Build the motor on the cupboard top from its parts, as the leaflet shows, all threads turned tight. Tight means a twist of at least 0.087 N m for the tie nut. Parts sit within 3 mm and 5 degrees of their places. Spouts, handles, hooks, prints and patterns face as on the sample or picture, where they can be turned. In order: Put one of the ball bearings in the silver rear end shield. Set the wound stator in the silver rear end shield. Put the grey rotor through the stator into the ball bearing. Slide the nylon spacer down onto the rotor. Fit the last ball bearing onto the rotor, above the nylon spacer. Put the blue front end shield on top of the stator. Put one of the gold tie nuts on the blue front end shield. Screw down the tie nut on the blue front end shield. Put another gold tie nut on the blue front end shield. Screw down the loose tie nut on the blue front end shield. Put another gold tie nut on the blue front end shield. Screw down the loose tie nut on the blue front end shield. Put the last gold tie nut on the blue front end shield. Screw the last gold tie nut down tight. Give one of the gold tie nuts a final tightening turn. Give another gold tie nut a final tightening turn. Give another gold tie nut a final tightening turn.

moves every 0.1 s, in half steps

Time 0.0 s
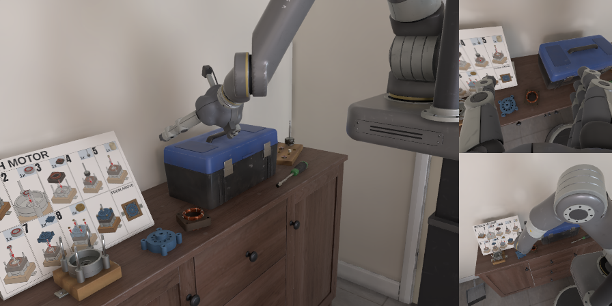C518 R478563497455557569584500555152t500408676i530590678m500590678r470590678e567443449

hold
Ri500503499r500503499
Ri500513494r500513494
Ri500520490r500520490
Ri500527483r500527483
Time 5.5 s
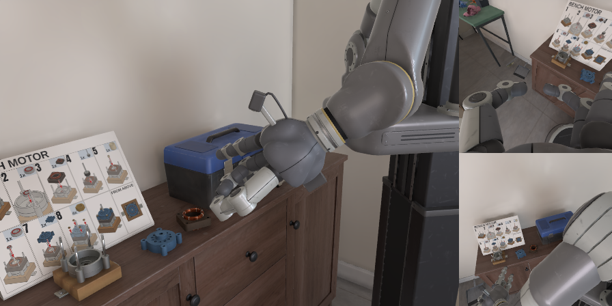C518 R492562388418557509511500599028t500473658i530625657m500524660r470625657e586443426

R495500512498504500500
R493500513498506502500
R490500517496506502500
R488502523496508500500e485496505
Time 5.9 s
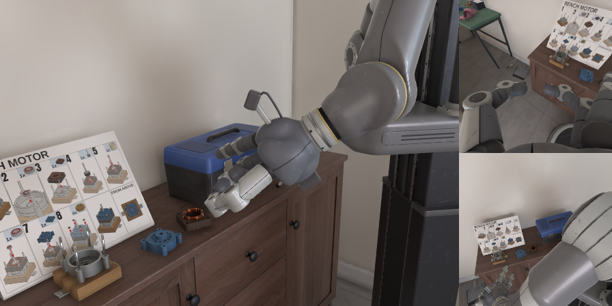C518 R491563390418556511515503599028t500473658i530625657m500524660r470625657e585443426

R485502529496510502500e481496506
R483502532494510501500
R482502534494510501500
R480500538492512501500e483496504
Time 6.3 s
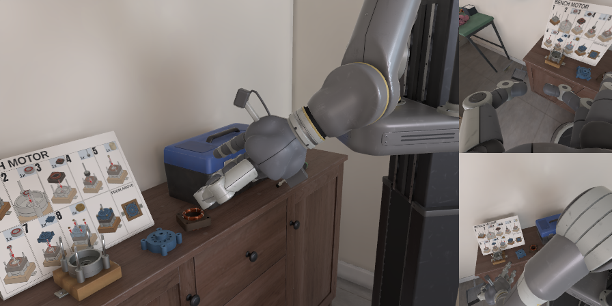C518 R487563397419556515523507597028t500473658i530625657m500524660r470625657e582442427

R479502544492516501500e479496506
R479504550492516503500e479496506
R478504552492516503500e479496508
R478502554490518503500e479496510
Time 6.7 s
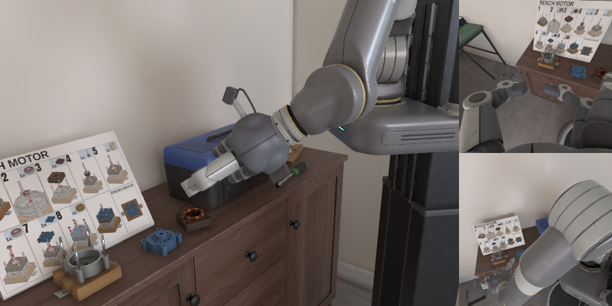C518 R482564408420556521534514593028t500473658i530625657m500524660r470625657e577441428

R480502560490520503500e479494510
R479502564490520503500e479494512
R481504568487522505500e477496512
R480504574487524505500e474496513
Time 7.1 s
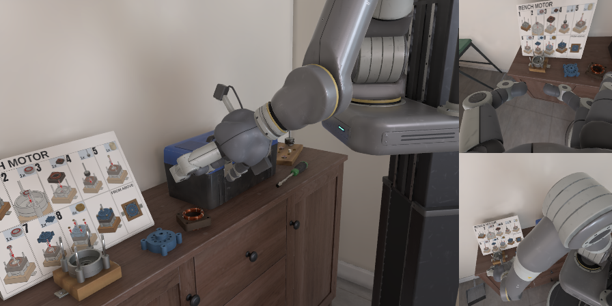C518 R478564423422556528548524585028t500473658i530625657m500524660r470625657e572440431

R482502579489524505500e474494513
R483502583489524507500e474494515
R487500589489526507500e472496517
R488500595491530507500e472496517
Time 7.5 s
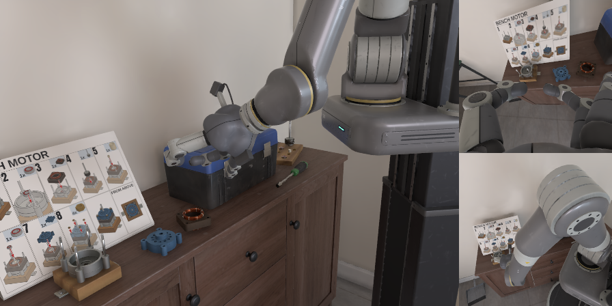C518 R474565441426556538561533572028t500473658i530625657m500524660r470625657e566439435

R489500603493530507500e472498517
R491498610495532508500e470498517
R496494618495534508500e470498517
R501492627499536508500e468498517
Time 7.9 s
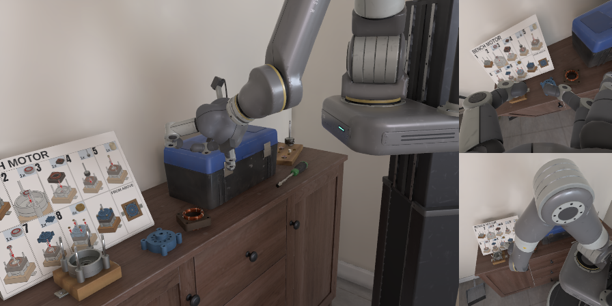C518 R472564463433554551573540555028t500473658i530625657m500524660r470625657e560438439

R508490636503538506500e466502519
R515486644506540505500e466502519
R524482651510540505500e464504518
R536480655512542503500e462506520
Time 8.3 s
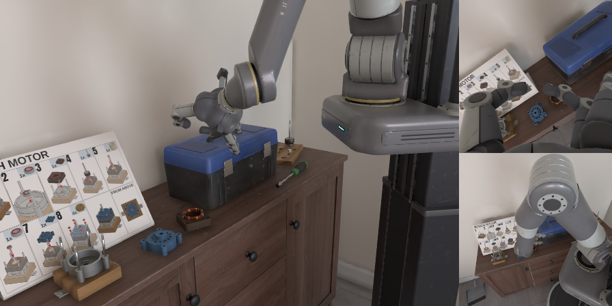C518 R476561499450549572585543530028t500473658i530625657m500524660r470625657e552438444

R546476654512544501500e461506522
R557474649514544499500e461506522
R566476642512544497500
R571476630511542495500
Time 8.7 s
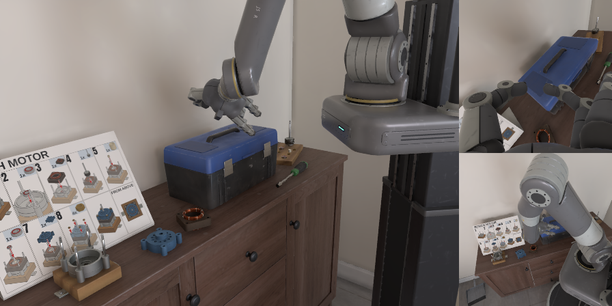C518 R489556533477542588591541504028t500473658i530625657m500524660r470625657e544439450

R568480616509536495500
R562488601505530494500
R551496586501526494500e468504539
R539502572497520494500e471502543
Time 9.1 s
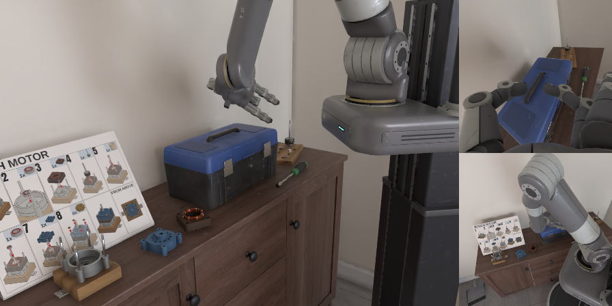C518 R503553556501539592591537483028t500473658i530625657m500524660r470625657e537440457

R527508565494512495500e477500544
R516514556490506497500e481500544
R505520549488502499500e485498545
R497522546486500499500e487498547
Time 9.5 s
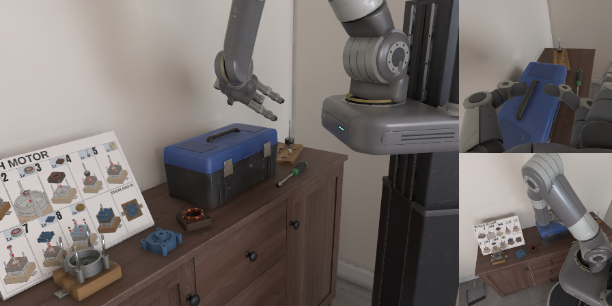C518 R508556569508545589591533475028t500473658i530625657m500524660r470625657e532440467

R491524543484496498500e493496548
R490524541484494500500e497494550
R492524539484494500500e499494550
R494522542484492500500e501494548
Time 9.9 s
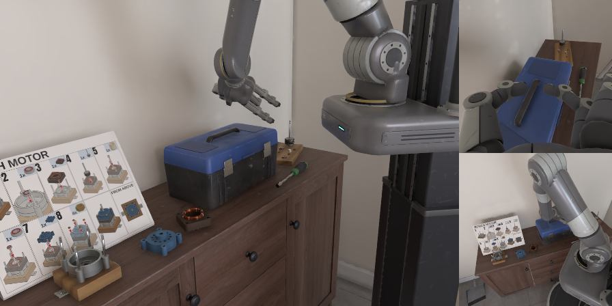C518 R506562578506555583592529474028t500473658i530625657m500524660r470625657e530440478

R494520542484492500500e505494549
R496518540484492500500e507494549
R500518540484492500500e509494549
R502516542484492502500e511494549
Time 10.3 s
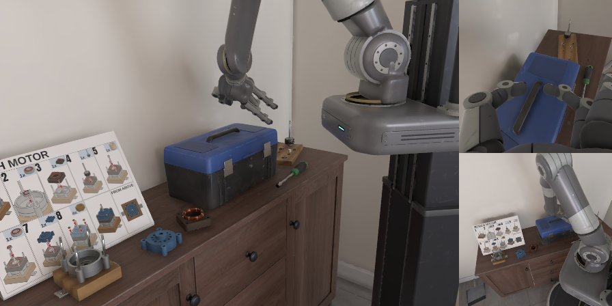C518 R505567588502565576594526476028t500473658i530625657m500524660r470625657e531439489

R506512543486492503500e513494548
R508510539486492501500e515494546
R510510539486492501500e519496546
R512508539488492503500e522496544
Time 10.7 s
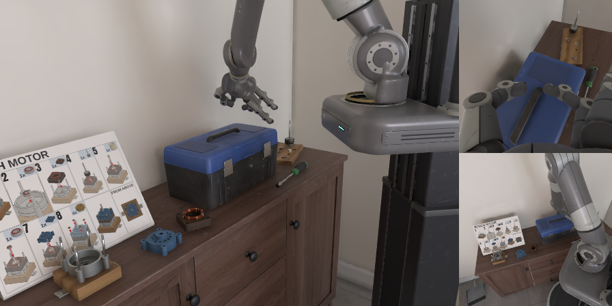C518 R506570597497572569595524479028t500473658i530625657m500524660r470625657e533438499

R516506540488492503500e522496542
R520504538488492501500e522496542
R522502539490492501500e524496541
R524502537490490503500
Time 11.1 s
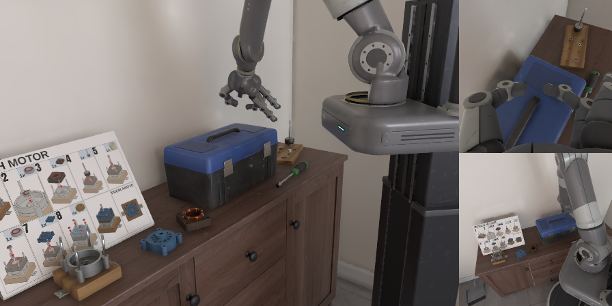C518 R510571605492578562596523483028t500473658i530625657m500524660r470625657e538438508

R529500535490492503500
R531498533490492501500
R531498531490492501500
R533496532490492501500
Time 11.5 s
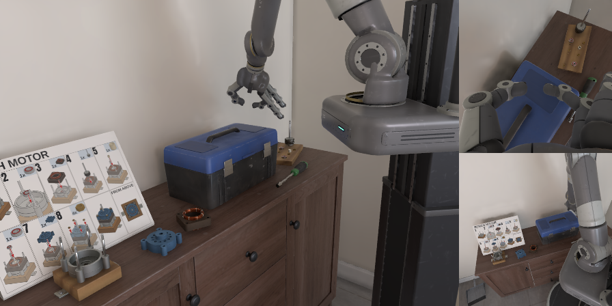C518 R517571613488583555596523487028t500473658i530625657m500524660r470625657e544437516

R537494530492492501500
R541496528492492501500
R543494527492492501500
R544492525492494501500
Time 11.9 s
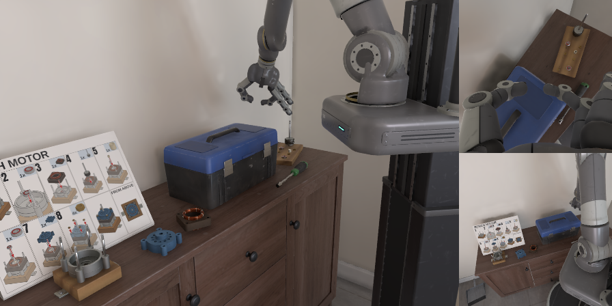C518 R526570619484586549597523491028t500473658i530625657m500524660r470625657e551436522

R544492521492494501500e530498521
R546492521494492499500e536496522
R550492519494494499500e534498518
R551492515492494499500e533498515
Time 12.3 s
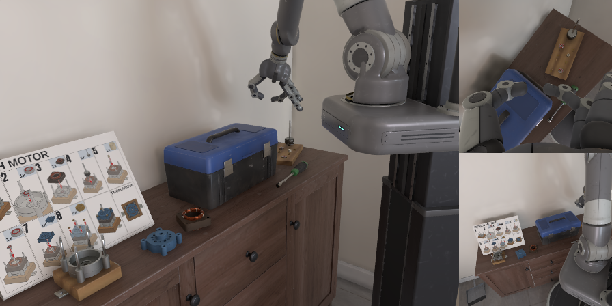C518 R536569624482588543597522495028t500473658i530625657m500524660r470625657e558436527

R549490513494494499500
R547490513494492499500
R545492511492492499500e529500513
R543494509492492497500e531500513
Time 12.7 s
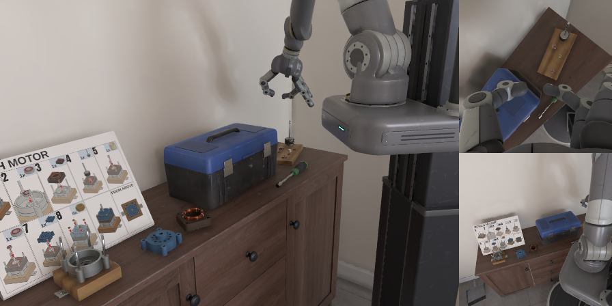C518 R546567626480591537598522499028t500473658i530625657m500524660r470625657e565435529

R542494504492490497500e529500511
R536492502492486495500e525500511
R530494501493484493500e523500510
R524496501493486493500e519502512
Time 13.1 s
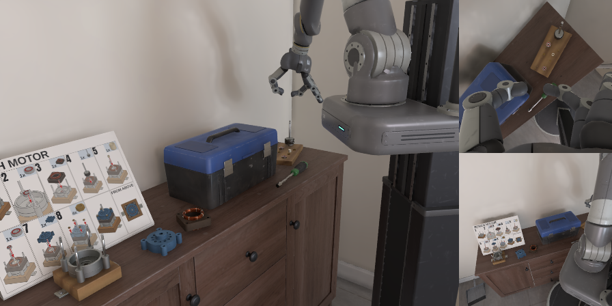C518 R555565627480593530598518508028t500473658i530625657m500524660r470625657e571435532

R520498500493486493500e515504510
R516498498493486493500e513504509
R514498497493486491500e511504509
R512498499495486491500e509504509
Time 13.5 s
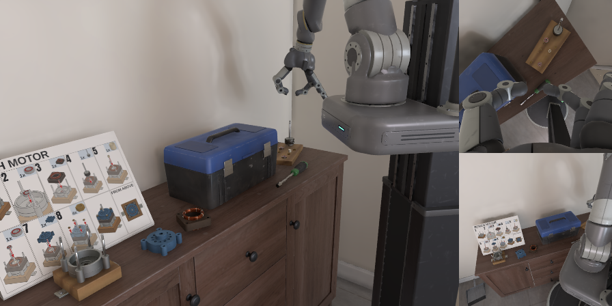C518 R559565626483596523597513518028t500473658i530625657m500524660r470625657e574436534

R510498501495488491500e509504507
R510498501495490491500e507504507
R508496501497490494500e505502507
R508496501497490494500e505502507
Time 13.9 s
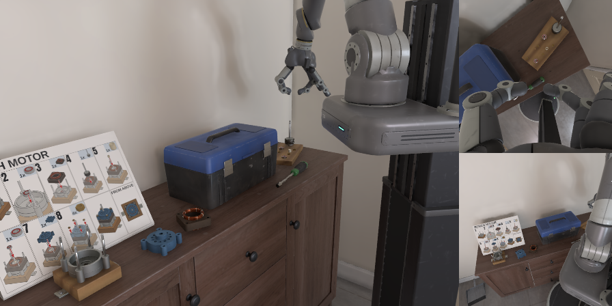C518 R561564627487597519596508526028t500473658i530625657m500524660r470625657e576437535

R508498501497490492500e505504507
R508498503497492492500e505504507
R508498503497494494500e505502507
R510496503499494494500e504502504
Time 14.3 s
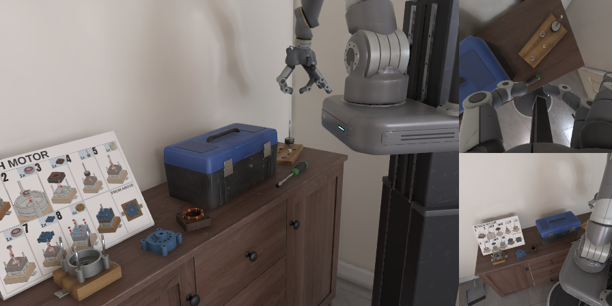C518 R563564627491598516595503532028t500473658i530625657m500524660r470625657e577437537

R508496503499494494500e504502502
R506496503499494494500e504502504
R506498503498496496500
R506498503498496496500
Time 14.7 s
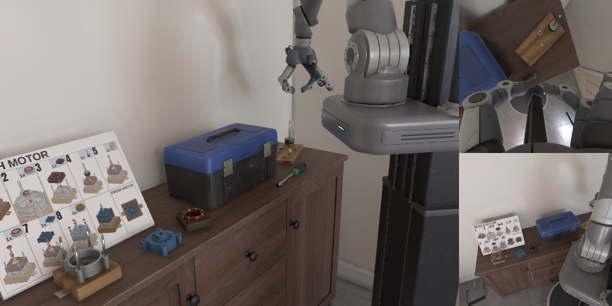C518 R565563628495599514593500536028t500473658i530625657m500524660r470625657e577438538

R506498501
R504498500500498498500
R504498502500498498500e506502501
R502498502500498498500e506502503
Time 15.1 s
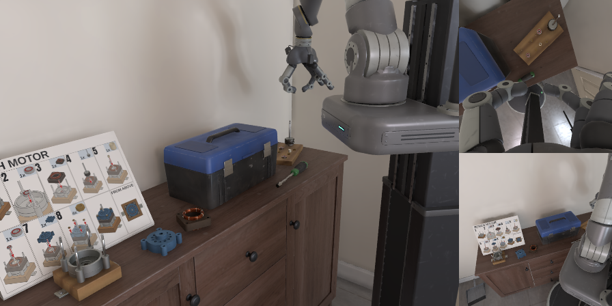C518 R566563628496599514592498538028t500473658i530625657m500524660r470625657e578438538

Re502500502
hold
hold
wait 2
R500504500e500508500
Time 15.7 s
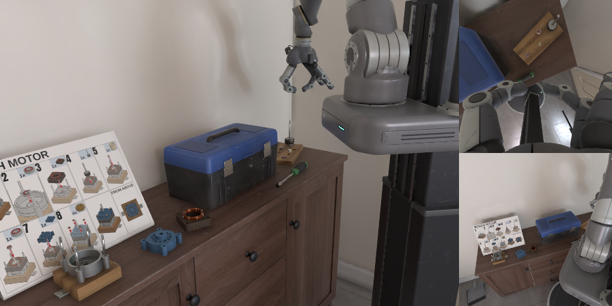C518 R566563628497599514592497539028t500473658i530625657m500524660r470625657e578438538

R500516500e500518500
R500528500e500530500
R500538498e500538502
R500548498e500542504
